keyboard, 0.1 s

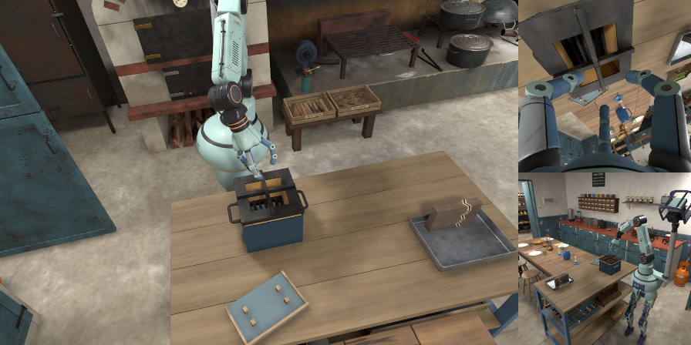R -53 715 762, 32 93 -21, 78 -38 -50, 70, tips 0 -43 147, 37 21 147, -37 21 147. Base. Camera 1006, -6 69 72, 100 8 0

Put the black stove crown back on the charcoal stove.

> r2 x1
